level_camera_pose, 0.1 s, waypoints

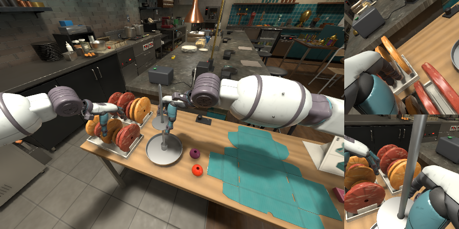R -41 388 394, -37 91 -17, -41 0 91, 61, tips 21 2 154, 22 112 155, 9 56 79. L -308 471 453, 0 100 1, -45 1 -89, 115, tips 21 10 153, 29 -126 154, 6 -125 155. Base. Head 6 41. Camera 624, 0 66 75, 100 0 0
R490597349463591483459500591061t500500500i500500500m500500500 L423618363500600501455501411115t500500500i500500500m500500500 B500500500 E500500

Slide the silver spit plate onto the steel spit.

R490608349463591484459500591047t501512501i501489501 L423617363500600501455501411115 E501500
